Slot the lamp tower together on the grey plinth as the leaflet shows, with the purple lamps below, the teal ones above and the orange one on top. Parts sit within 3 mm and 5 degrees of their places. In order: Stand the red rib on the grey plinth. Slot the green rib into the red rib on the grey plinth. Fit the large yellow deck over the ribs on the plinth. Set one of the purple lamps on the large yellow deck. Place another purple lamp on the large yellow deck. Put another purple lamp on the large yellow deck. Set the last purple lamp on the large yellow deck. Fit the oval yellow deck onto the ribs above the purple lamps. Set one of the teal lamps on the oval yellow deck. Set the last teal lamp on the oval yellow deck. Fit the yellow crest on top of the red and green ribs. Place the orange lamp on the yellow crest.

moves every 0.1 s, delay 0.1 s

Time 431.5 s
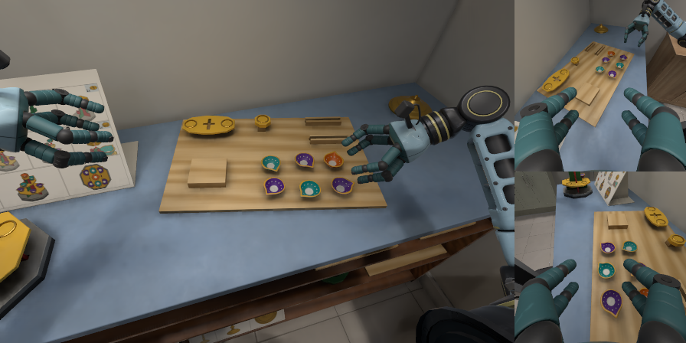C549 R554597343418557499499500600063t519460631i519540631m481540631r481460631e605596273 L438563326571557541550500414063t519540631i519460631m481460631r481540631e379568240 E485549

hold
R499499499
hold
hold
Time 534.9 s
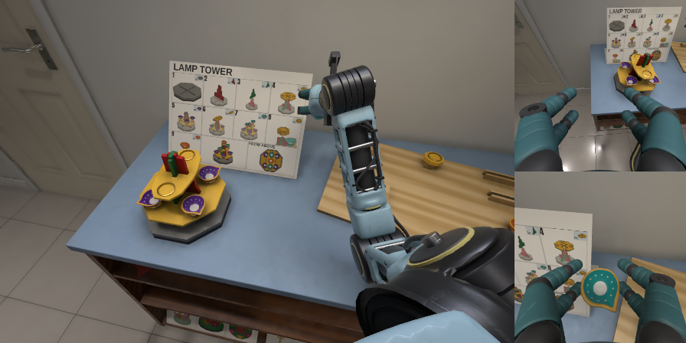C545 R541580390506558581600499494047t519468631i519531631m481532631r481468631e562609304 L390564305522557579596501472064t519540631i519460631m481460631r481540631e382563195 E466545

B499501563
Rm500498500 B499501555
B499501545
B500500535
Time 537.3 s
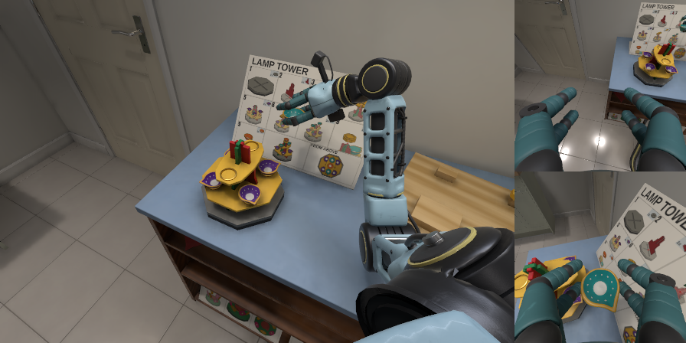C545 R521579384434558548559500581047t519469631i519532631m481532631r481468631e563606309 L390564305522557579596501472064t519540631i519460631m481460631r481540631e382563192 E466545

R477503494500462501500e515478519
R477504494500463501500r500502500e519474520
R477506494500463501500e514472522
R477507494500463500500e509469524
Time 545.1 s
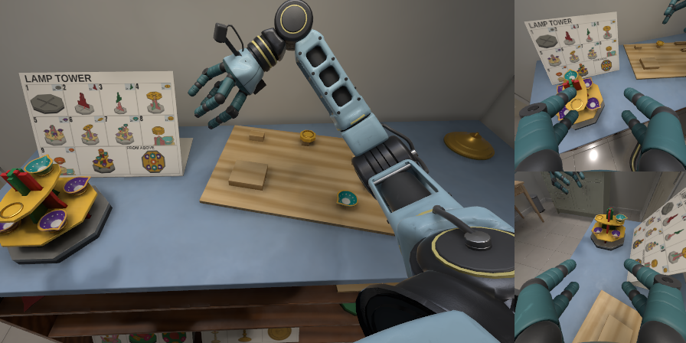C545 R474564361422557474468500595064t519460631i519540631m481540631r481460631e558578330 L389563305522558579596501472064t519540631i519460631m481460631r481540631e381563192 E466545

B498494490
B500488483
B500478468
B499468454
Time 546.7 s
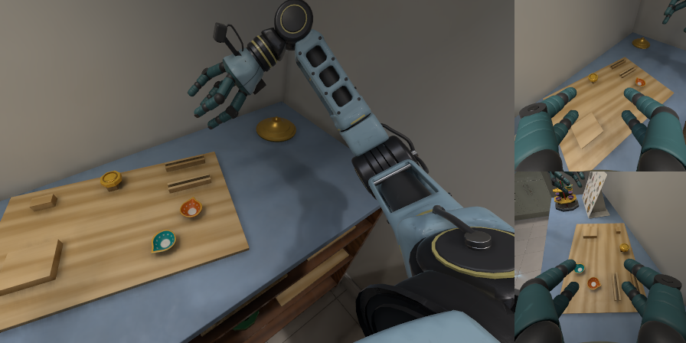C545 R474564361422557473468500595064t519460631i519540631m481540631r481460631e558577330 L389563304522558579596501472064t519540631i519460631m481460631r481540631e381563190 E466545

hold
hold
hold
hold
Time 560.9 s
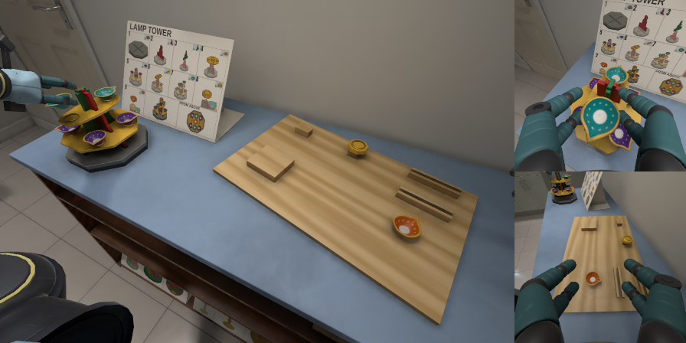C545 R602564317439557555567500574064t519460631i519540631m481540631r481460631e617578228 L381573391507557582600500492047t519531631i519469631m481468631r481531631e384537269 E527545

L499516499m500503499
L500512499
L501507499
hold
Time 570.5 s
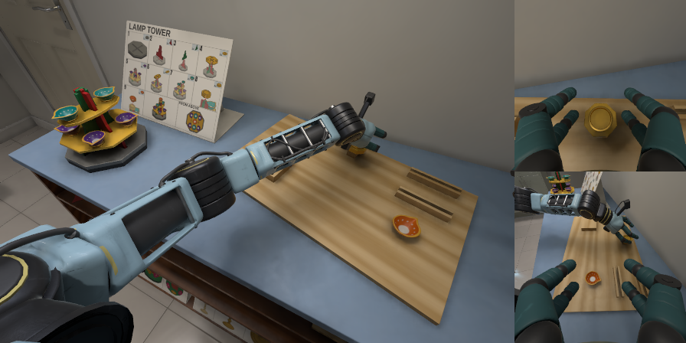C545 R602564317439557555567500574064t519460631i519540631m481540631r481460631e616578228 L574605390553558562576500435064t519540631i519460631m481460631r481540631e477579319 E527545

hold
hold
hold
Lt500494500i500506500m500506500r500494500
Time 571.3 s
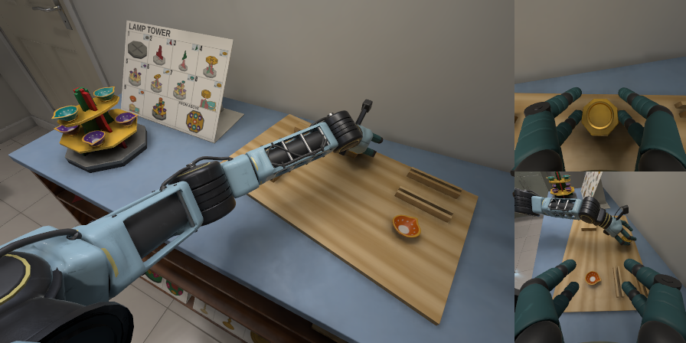C545 R602564317439557555567500574064t519460631i519540631m481540631r481460631e616578228 L574608390553558562576500435042t519529631i519470631m481468631r481532632e477580318 E527545

Lt500499499i500505499m500509498r500491498
Lt500496498i500509497m500516496r500484496
Lt500493498i500512497m500518496r500482496
hold
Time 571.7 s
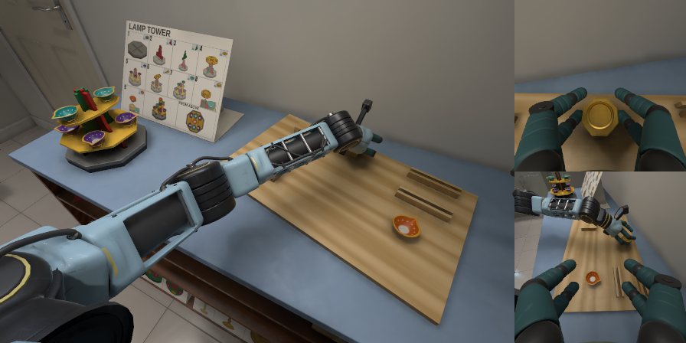C545 R602564317439557555567500574064t519460631i519540631m481540631r481460631e616578228 L574608390553558562576500435030t519524630i519478629m481469631r481531631e477580318 E527545

Li500504499
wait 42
L498500499
hold
hold
hold
hold
L499498499
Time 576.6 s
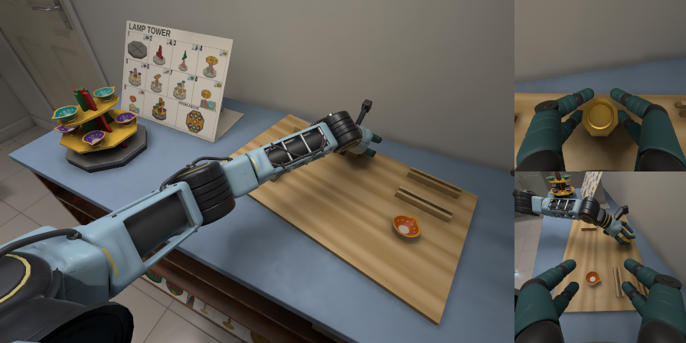C545 R602564317439557555567500574064t519460631i519540631m481540631r481460631e616578228 L574608390553558562576500435020t519521629i519484628m481469631r481531631e477580318 E527545

L499496499
L499491499
L499484500e500491503
L498476500e500488505
L498470500
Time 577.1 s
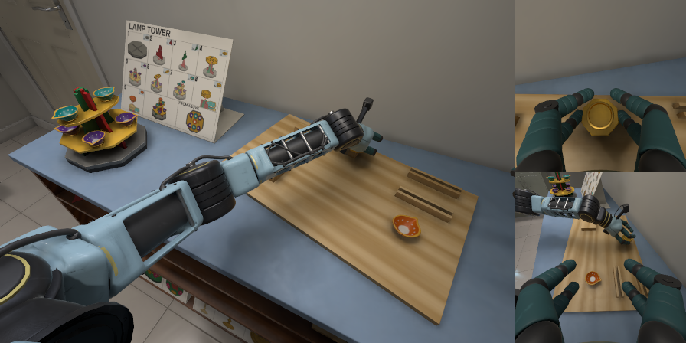C545 R602564317439557555567500574064t519460631i519540631m481540631r481460631e616578228 L574606390553558562576500435020t519521629i519484628m481469631r481531631e477580319 E527545

L498470499
L499476499
L499485499
hold
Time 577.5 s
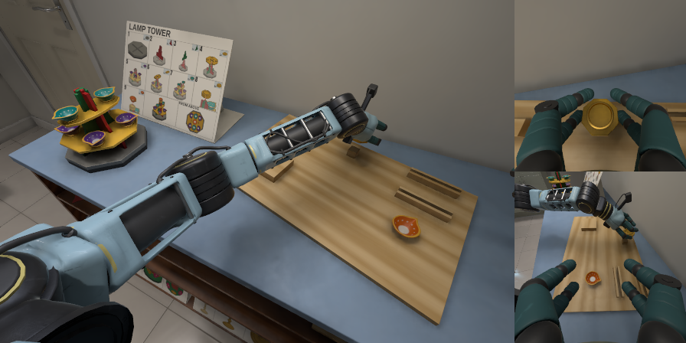C545 R602564317439557555567500574064t519460631i519540631m481540631r481460631e616578228 L574598390553558562576500435020t519521629i519484628m481469631r481531631e477576320 E527545

hold
hold
hold
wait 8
L493497500500499500500
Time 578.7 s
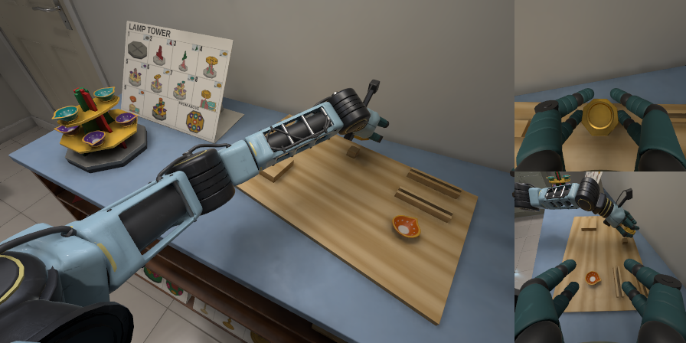C545 R602564317439557555567500574064t519460631i519540631m481540631r481460631e616578228 L574596390553558562576500435020t519521629i519484628m481469631r481531631e477575321 E527545

L485495500500496500500
L472491501500493500500
L459488502500489499500
L446484502500485499500e463507509
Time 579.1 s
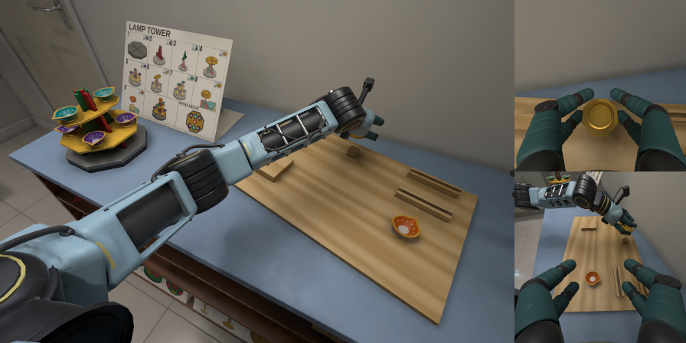C545 R602564317439557555567500574064t519460631i519540631m481540631r481460631e616578228 L569594390551558564579500438020t519521629i519484628m481469631r481531631e474576321 E527545

L436482503500482500500
L431481503500481500500
L429481504500480500500
L428481504500480500500e461500504
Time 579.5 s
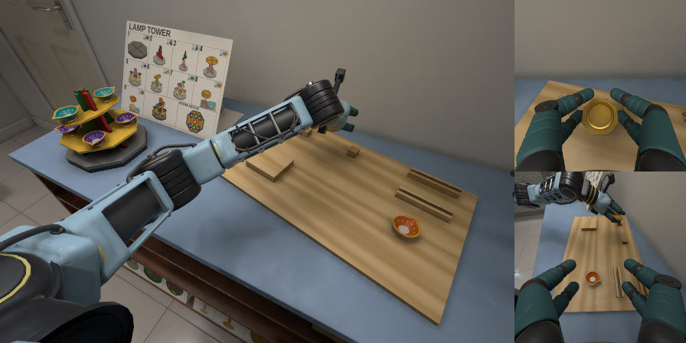C545 R602564317439557555567500574064t519460631i519540631m481540631r481460631e616578228 L549589392538557573589499454020t519521629i519484628m481469631r481531631e461579324 E527545

L428481504500480500500
L428481504500480500500
L428481504500479501500
L428482504500479501500e467494499
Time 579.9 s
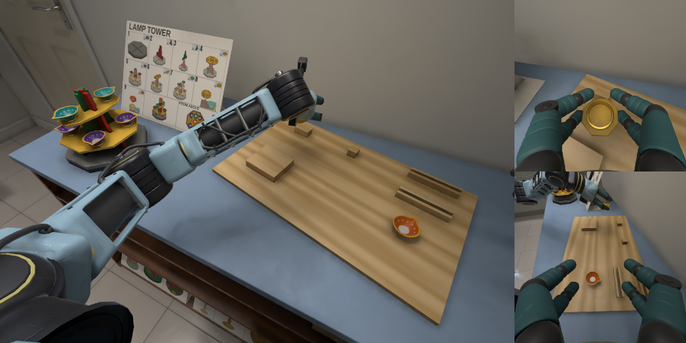C545 R602564317439557555567500574064t519460631i519540631m481540631r481460631e616578228 L526583393522557579596499474020t519521629i519484628m481469631r481531631e448580325 E527545

L428483504500479501500e467493498
L428483504500479500500e467492497
L427483504500479500500e469492496
L428484504500479500500e470491495
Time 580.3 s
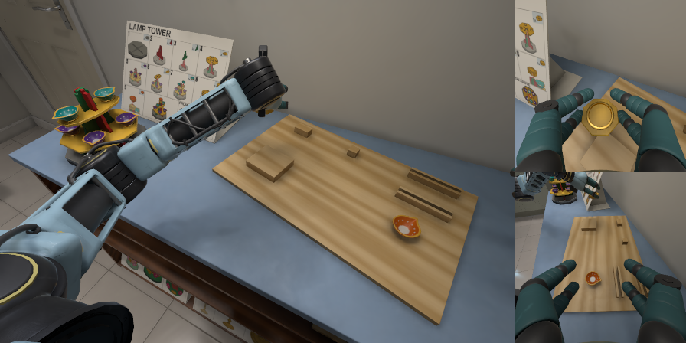C545 R602564317439557555567500574064t519460631i519540631m481540631r481460631e616578228 L500577395502556583600499499020t519521629i519484628m481469631r481531631e434577324 E527545

L427485504500479501500e470490494
L427486504500479501500
L427487504500479501500
L427487504500479500500
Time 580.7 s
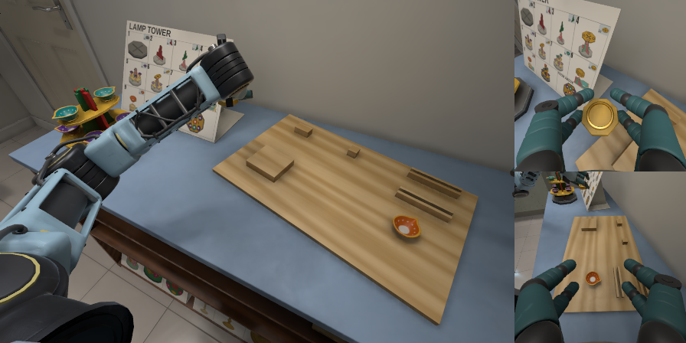C545 R602564317439557555567500574064t519460631i519540631m481540631r481460631e616578228 L479573396486556581598499518020t519521629i519484628m481469631r481531631e426575322 E527545

L427487504500479500500
L427488504500479500500e475487490
L426489504500479500500e476486490
L426490504500478501500e477487489
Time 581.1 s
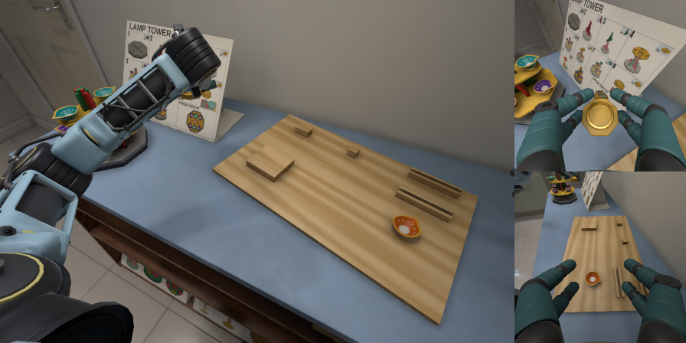C545 R602564317439557555567500574064t519460631i519540631m481540631r481460631e616578228 L453569398466556575591499542020t519521629i519484628m481469631r481531631e415571318 E527545

L426490504501479501500e480487490
L427491504500479501500e482488490
L427491504500479500500e485489491
L427492504500479500500e488489493
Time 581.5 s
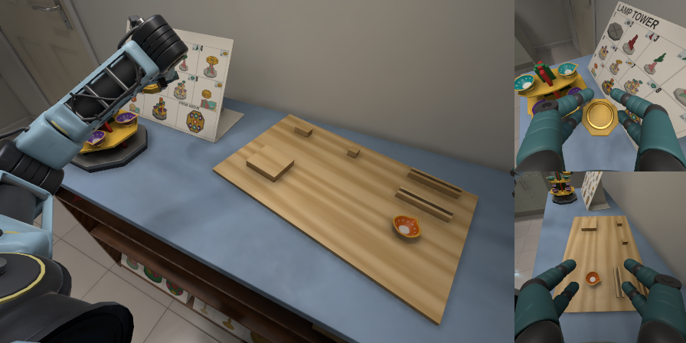C545 R602564317439557555567500574064t519460631i519540631m481540631r481460631e616578228 L429566400449556565578499562020t519521629i519484628m481469631r481531631e408566314 E527545

L427493504501479500500
L427493504501479501500
L428493504501480501500
L432495504500481501500
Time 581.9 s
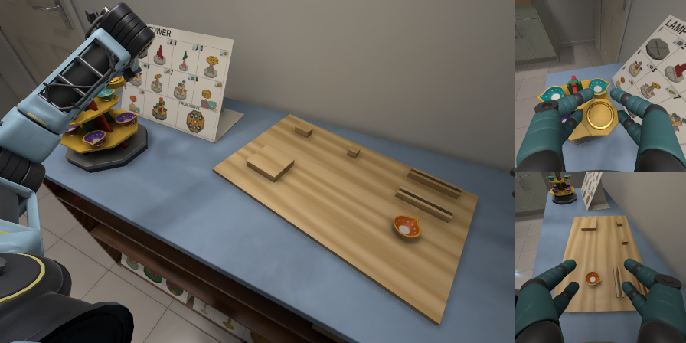C545 R602564317439557555567500574064t519460631i519540631m481540631r481460631e616578228 L408564401437556554564499577020t519521629i519484628m481469631r481531631e405564312 E527545

L438497503500483501500
L451501502501486501500
L465505501501490501500
L480506500
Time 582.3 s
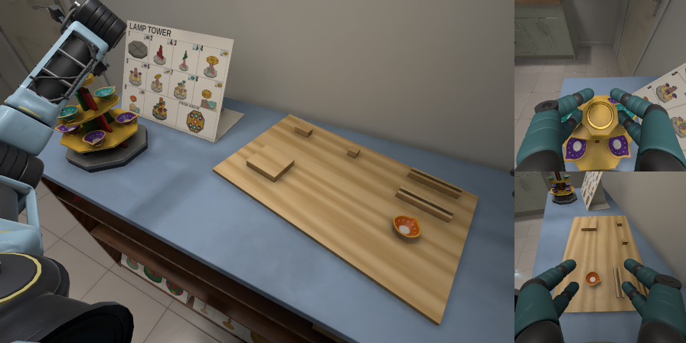C545 R602564317439557555567500574064t519460631i519540631m481540631r481460631e617578228 L387564403427556540548499588020t519521629i519484628m481469631r481531631e406563313 E527545

L491506500500497500500
L497503499
hold
hold
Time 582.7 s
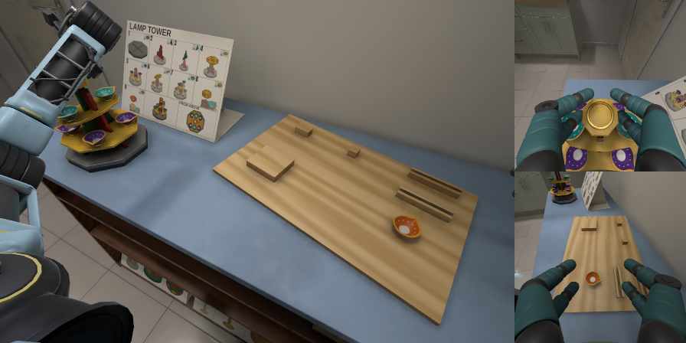C545 R602564317439557555567500574064t519460631i519540631m481540631r481460631e616578228 L385566403426556538546499589020t519521629i519484628m481469631r481531631e406563313 E527545

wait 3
L502499498
hold
hold
L501499498
hold
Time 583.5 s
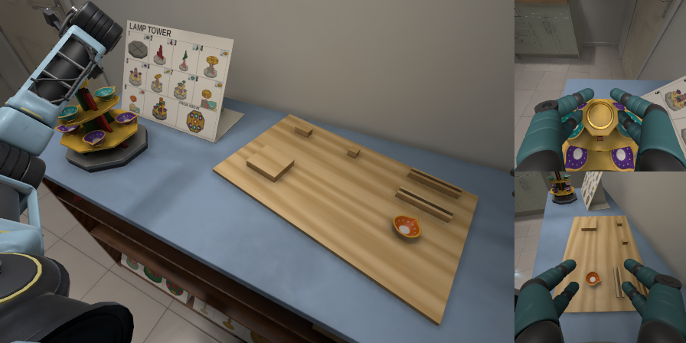C545 R602564317439557555567500574064t519460631i519540631m481540631r481460631e616578228 L385566403426556538546499589020t519521629i519484628m481469631r481531631e406563313 E527545

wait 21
L500500498501500500500
L500502499
L500504499
L500506499501500500500
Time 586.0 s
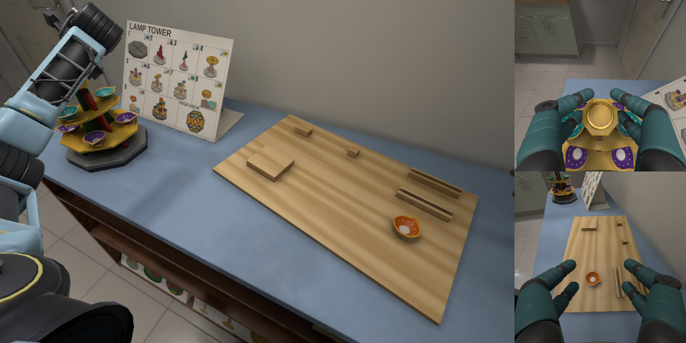C545 R602564317439557555567500574064t519460631i519540631m481540631r481460631e616578228 L385566403426555539546498589020t519521629i519484628m481469631r481531631e406563313 E527545

L500506499
L501505499
L501504498
L501503498
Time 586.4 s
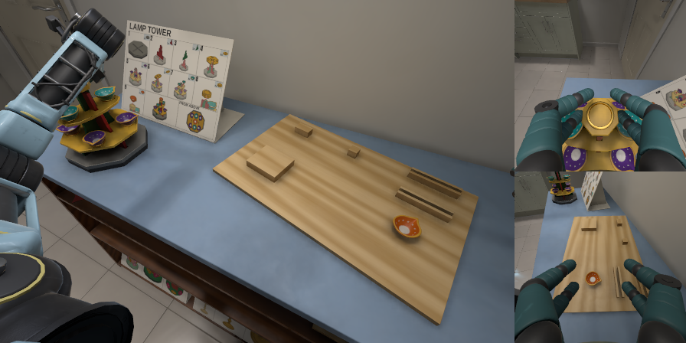C545 R602564317439557555567500574064t519460631i519540631m481540631r481460631e616578228 L386569403426555539546498589020t519521629i519484628m481469631r481531631e405564312 E527545

hold
hold
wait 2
L500499499
hold
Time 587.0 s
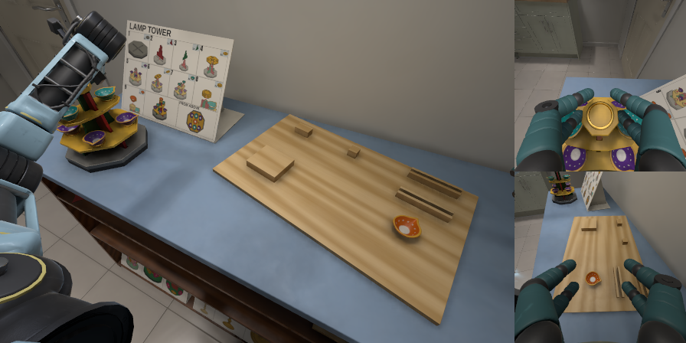C545 R602564317439557555567500574064t519460631i519540631m481540631r481460631e616578228 L386569403426555539546498589020t519521629i519484628m481469631r481531631e405564312 E527545

hold
hold
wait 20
R497505500500497500500 L500500498
R492513502500493500500 L500501498
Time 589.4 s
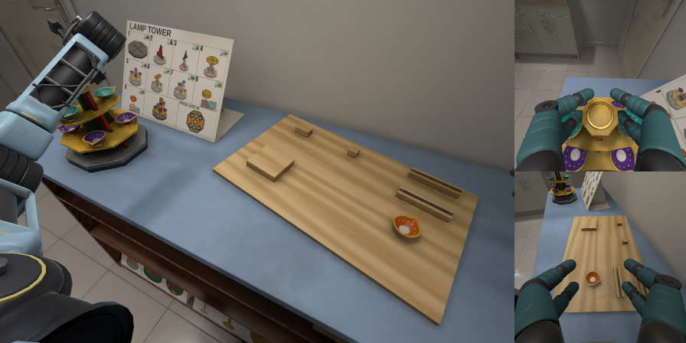C545 R602564317439557555567500574064t519460631i519540631m481540631r481460631e616578228 L386569403426555539546498589020t519521629i519484628m481469631r481531631e405564312 E527545

R483527506500485500500 L500502498501501501500
R476540509500479500500 L500502498m500517496r500483496
R469551511500474500500 L500502498t500505501i500494502m500511498r500489498
R466557512500472500500 Lt500513502i500484503m500500499r500500499
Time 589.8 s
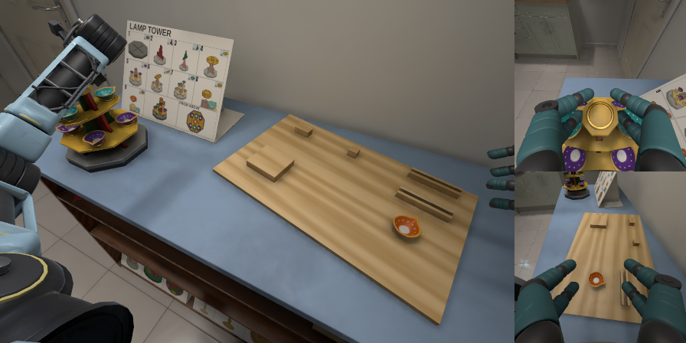C545 R595575320429557541551500586064t519460631i519540631m481540631r481460631e613581233 L386570403426554540546497589022t519522629i519483628m481469631r481531631e404564311 E527545

R466561512500471500500 Lt500518502i500478503m500492500r500508500
R467562511500472499500 Lt500514501i500481501m500491500r500508500
R472558509501477499500 Lm500492500r500508500
R477551507501482499500 Li500495500m500496500r500504500
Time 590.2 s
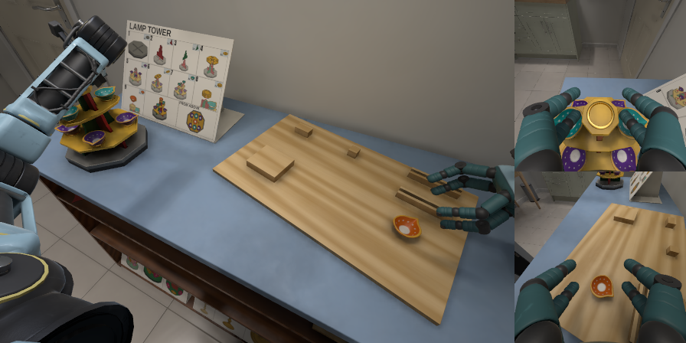C545 R586593323420557520525500597064t519460631i519540631m481540631r481460631e608583241 L386570403426554540546497589059t519539631i519463631m481462631r481538631e404564311 E527545

R486537504500489499500 Lm500499500r500501500
R493525501500494499500
L501496498
R499505499 L501492498
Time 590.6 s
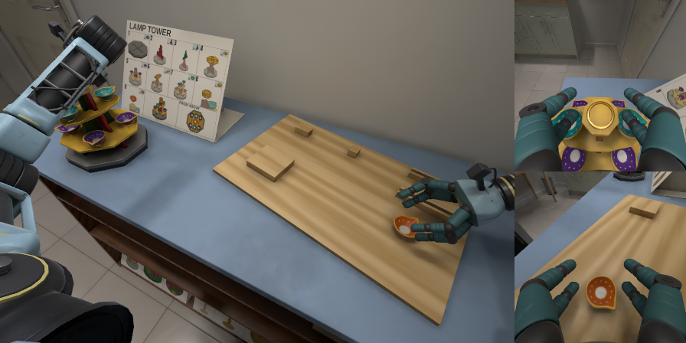C545 R581605324419557509511500599064t519460631i519540631m481540631r481460631e603585246 L386570402426554540546497589063t519540631i519460631m481460631r481540631e404564311 E527545

L502485497500502500500e500493502
R500500499500500500500 L504480494500504500500
L509475489500510500500
L514473482500517499500
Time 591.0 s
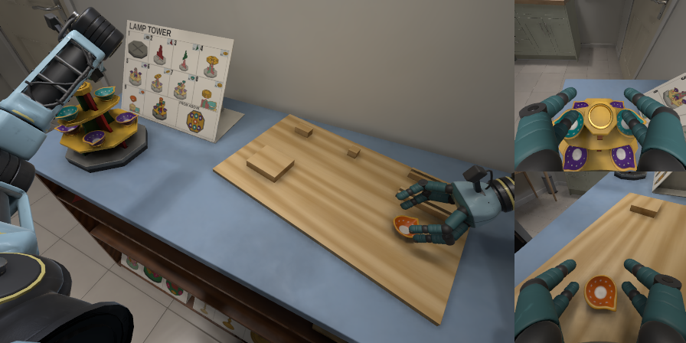C545 R581606324419558509511500599064t519460631i519540631m481540631r481460631e602585247 L387565401428554543550498587064t519540631i519460631m481460631r481540631e402561309 E527545

L520474475500525500500
L526475470500531500500
L532478466499535500500
L534481464498536499500
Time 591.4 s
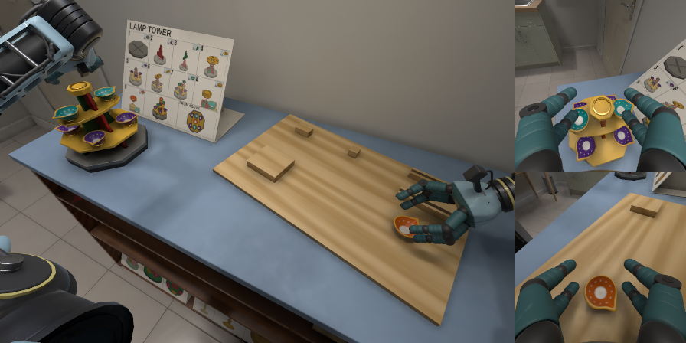C545 R581606324419558509511500599064t519460631i519540631m481540631r481460631e602585247 L393558395441553560570498571064t519540631i519460631m481460631r481540631e393551299 E527545

L533485463497537498500
L531487463497537498500
L530488464498537498500
L530489464498537499500
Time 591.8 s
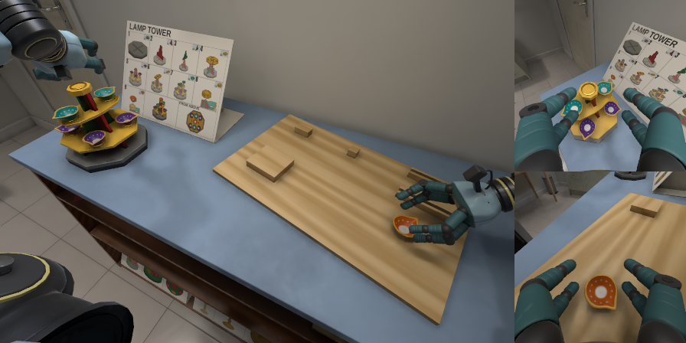C545 R581606325419558509511500599064t519460631i519540631m481540631r481460631e602585247 L404553385469555578593499538064t519540631i519460631m481460631r481540631e387532277 E527545

L530490465498537499500
L531491466498537499500
L531492467499537499500
L531493468500537499500
